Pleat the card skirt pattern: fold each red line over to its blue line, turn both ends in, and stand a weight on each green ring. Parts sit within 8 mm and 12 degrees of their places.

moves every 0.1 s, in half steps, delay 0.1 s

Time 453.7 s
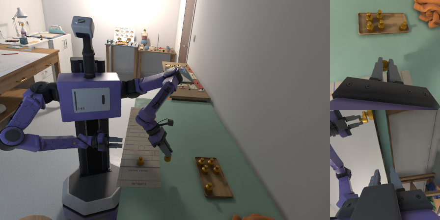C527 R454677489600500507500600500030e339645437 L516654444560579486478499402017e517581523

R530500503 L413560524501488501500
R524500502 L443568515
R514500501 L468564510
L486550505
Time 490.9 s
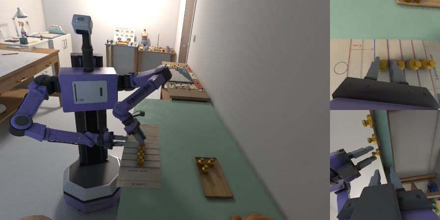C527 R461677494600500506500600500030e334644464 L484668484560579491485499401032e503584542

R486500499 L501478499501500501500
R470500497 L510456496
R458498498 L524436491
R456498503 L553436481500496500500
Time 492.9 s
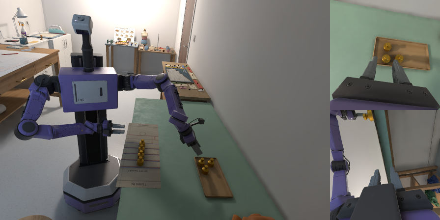C527 R451678526600500505500600500030e336654469 L560655456560580502502501400043e504597535

hold
hold
hold
hold
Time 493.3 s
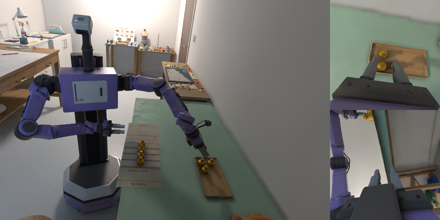C527 R451678526600500505500600500030e336654469 L566655454560580502503500400043e501601530

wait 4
R500500503
hold
hold
hold
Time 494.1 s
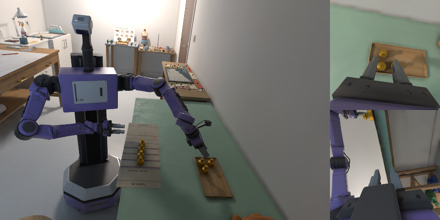C527 R451678526600500506500600500030e336654469 L566655453561579502503500400043e501601530

hold
L500506500
L500514500
L500530500
L501542501
L500554503
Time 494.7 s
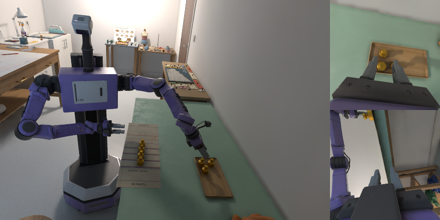C527 R451678526600500506500600500030e336654469 L566657453561579502503500400043e502602530

L500556503
L500546503
L500534503
L499520501
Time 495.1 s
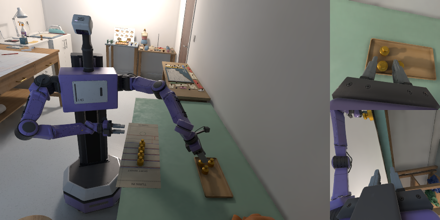C527 R451678526600500506500600500030e336654469 L566665454561579502503500400043e502605529

hold
hold
L500500500
L500500500500500500460
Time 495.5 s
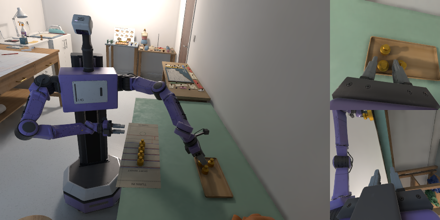C527 R451678526600500505500600500030e336654469 L566668454561579502503500400043e502607529

L500500500500500500460
L500500500500500500460
hold
L500498500
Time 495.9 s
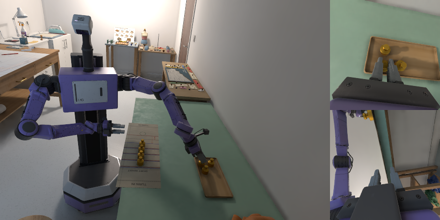C527 R451678526600500506500600500030e336654469 L566668454561579502503500400017e502607529

L500488500
L499474501
L494448503
L484426506
L460422518
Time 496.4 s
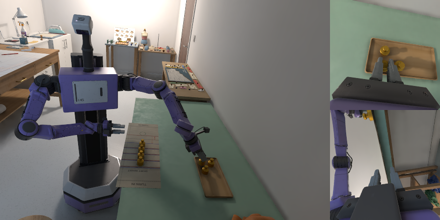C527 R451678526600500506500600500030e336654469 L566664454561579502503500400017e502605530

L434434532
L406458546
L385478555
L373492560
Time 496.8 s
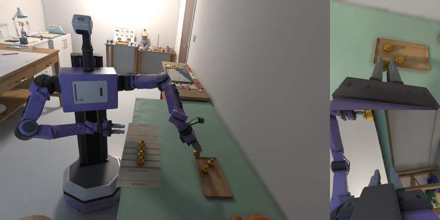C527 R451678526600500506500600500030e336654469 L556654459561579501502500400017e505595537

L369498562
L367500563
L366500562
R506500500 L366500564
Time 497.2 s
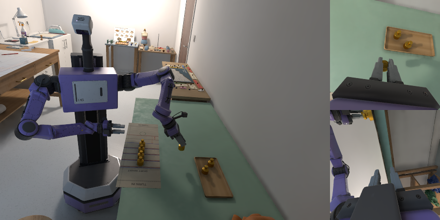C527 R451678526600500506500600500030e336654469 L536654468561579501502500400017e508588547

R513498502 L366502564
R524498502e517508506 L366508564
R532498503 L369518562
R535500503 L380534556
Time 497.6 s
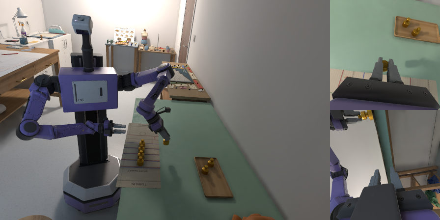C527 R453677526600500505500600500030e337654469 L515654477561579501502500400017e508583552

R535500503 L396550550
R527500502 L425562537
R520500501 L451566524
L474556510
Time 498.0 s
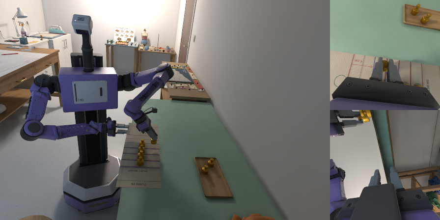C527 R458677526600500506500600500030e341655471 L500662485561579502503500400017e506583550

L488542505
L496524501
L499512501
hold
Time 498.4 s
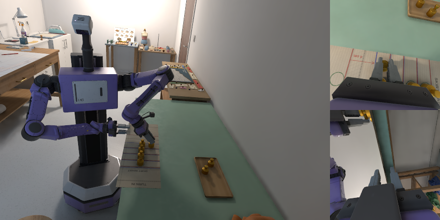C527 R459677526600500506500600500030e342655471 L498668485561579502503500400017e507586546

hold
hold
R500500500499500501470
hold
hold
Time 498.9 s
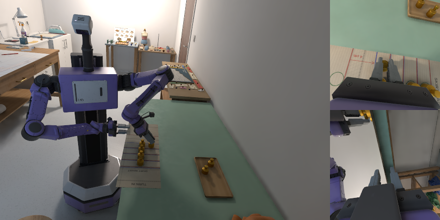C527 R459677526600500506500600500028e342655471 L498668485561579501503499400017e507586546

hold
R500496500
R501490499
R502478496
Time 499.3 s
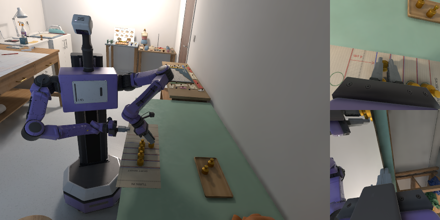C527 R459677527600500506500600500000e343655471 L498668485561579501503499400017e507586546

R500464489
R502456476
R503454462
R505460449
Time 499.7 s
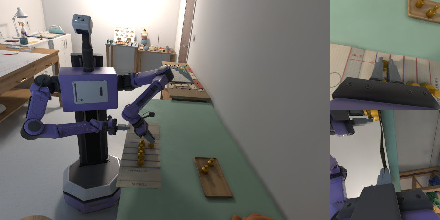C527 R459673526600500506500600500000e342653469 L498668485561579501503499400017e507586546

R505470441
R507486437e474478486
R505502435e472486490
R505518438
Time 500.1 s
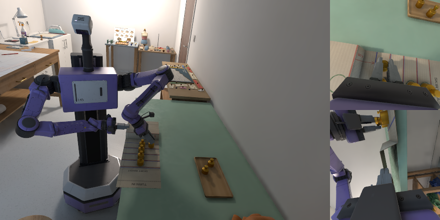C527 R459668518600500506500600499000e339647465 L498668485561579501503499400017e507586546

R505534444
R504544455
R504550466
R502546479 L500500500
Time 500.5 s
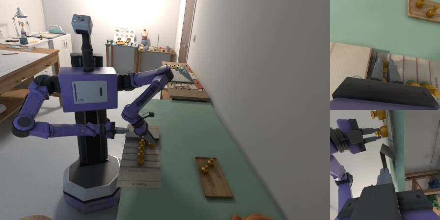C527 R460671509600500507500600499000e336646465 L498668485561579501503499400017e507586546

R503534489 L500496500
R502522496 L500490503
L500482511
L493480525
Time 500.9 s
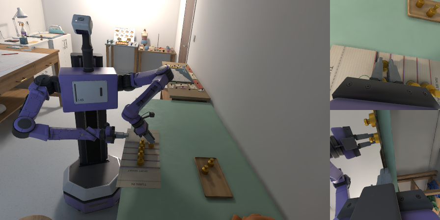C527 R460676507600500506500600499000e335649466 L498668485561579502503500400017e507586546

L484484545
L471492554
L454496556
L442500546
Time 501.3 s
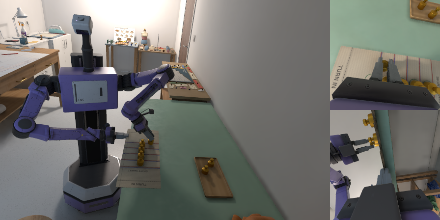C527 R460677507600500506500600499000e335649466 L496665491561580501503500400017e508585550

L432502530
L441506516
L457512507
L477516502
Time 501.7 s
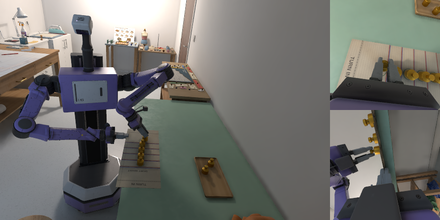C527 R460677507600500506500600499000e335649466 L487666496561579501503500400017e506583548

L490514501
L497512500
hold
hold
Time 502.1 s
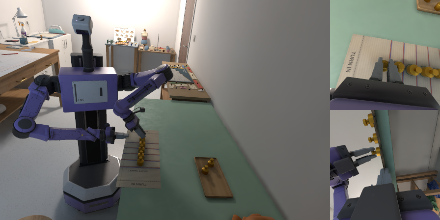C527 R460677507600500506500600499000e335649466 L484668497561579502503500400017e505584546

hold
hold
L500502500
hold
hold
L500500500
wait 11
R500500500501502499530 L500500500500500500515
hold
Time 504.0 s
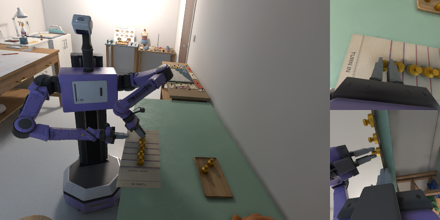C527 R460677507600500506500600499000e335649466 L484668497561579502503500400017e505584546

hold
hold
R499500499 L500498500
R494500500 L500490500
R487500498 L500480500
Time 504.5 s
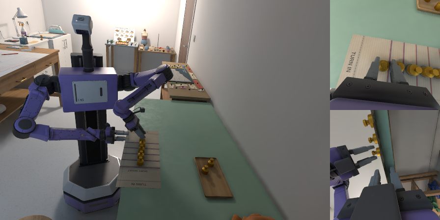C527 R460677507600500505500600500030e335649466 L484668497561579502503500400032e505584546

R472500499 L506458497
R460500499 L517438492
R456500503 L545434480500502497500
R461500508 L572446469500504497510
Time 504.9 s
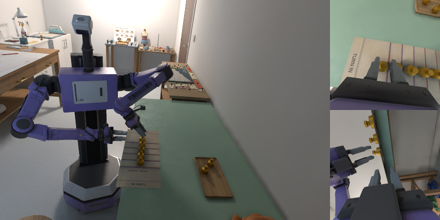C527 R457677506600500505500600500030e332649466 L485663496561579502503500400032e505582548

R474500527 L599466457500506494500
R485500552 L618482448500506494500
R492502576 L628492444500506494500
R495502595 L634496441499508493500
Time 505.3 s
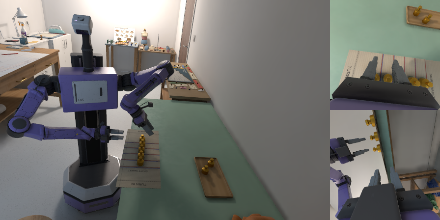C527 R452677509600500505500600500030e329649466 L498656491562578500500500400042e507581555

R497502588 L634498441499508493500
R499502572 L634498441499508493500
R498502545 L634498441499508493500
L634498441499508493500
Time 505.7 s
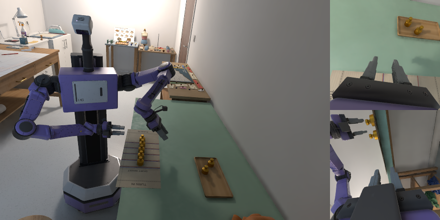C527 R451677523600500505500600500030e333654469 L518655482564577498497500400042e509584556

L634500441499508493500
L635500440499508493500
L634500438499508493500
L632498440499508493500
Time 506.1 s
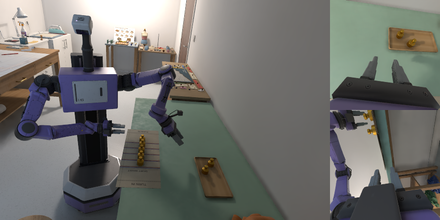C527 R451677526600500505500600500030e335656470 L539655472566575495493500400042e511588554

L632498440497508494500
L632498440497508494500
L628498441497508494500
L621500445499508493500
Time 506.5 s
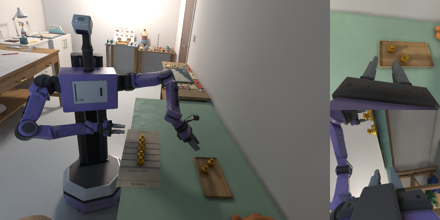C527 R451677526600500505500600500030e335656470 L560655463568573493489500401042e510593547

L598500456
L572500466499506496500
L542500477
hold
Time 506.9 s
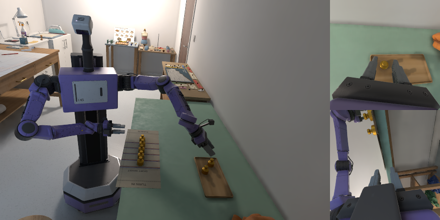C527 R451678526600500505500600500030e335656470 L576655456569571491486501401042e507600538

hold
hold
hold
hold
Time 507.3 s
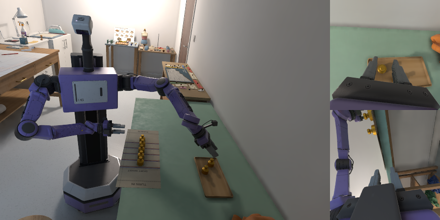C527 R451677526600500505500600500030e335656470 L579655455570571489485500401042e506602536

hold
L500506500
L500514500
L500528500
L500542500
L500552500
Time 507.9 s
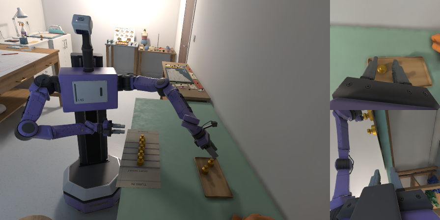C527 R451677526600500505500600500030e335656470 L579657454570571489485500401042e506603535

L500556500
L499548499
L499536499
hold
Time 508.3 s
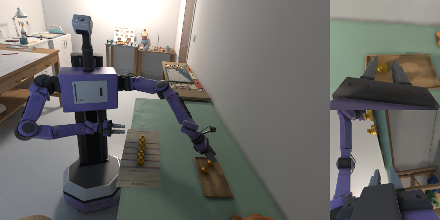C527 R451677526600500505500600500030e335656470 L579665454570571490485500401042e506607534

L500510500
hold
hold
hold
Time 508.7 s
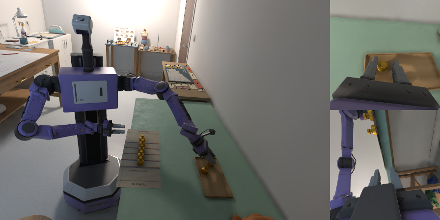C527 R451677526600500505500600500030e335656470 L579667454570571489485500401042e506608534

L500500500500500500460
L500498500500500500460
L500498500500500500460
hold
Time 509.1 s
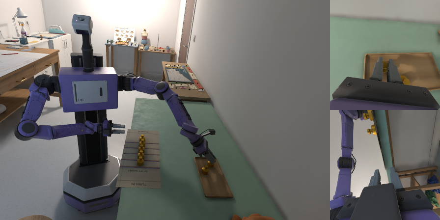C527 R451677526600500505500600500030e335656470 L579667454570571489485500401017e506608534

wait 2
L499492501
L499480501
L496458504
L490432507500498500500
L468424519500494500500
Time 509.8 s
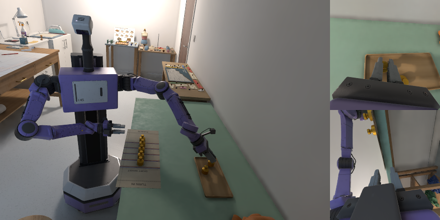C527 R451678526600500505500600500030e335656470 L579665454570571489485500401017e506607534

L441428533500488500500
L412450552500482500500
L389472568500478500500
L374488576500476500500
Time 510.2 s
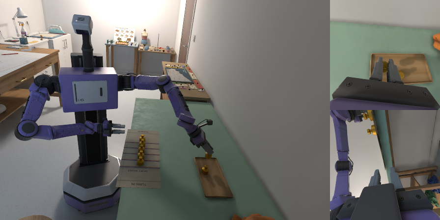C527 R451677526600500505500600500030e335656470 L572655458570571492490500401017e508598540

L367496580501476499500
L364498580501474499500
L365500581501474501500
L365500581501474501500
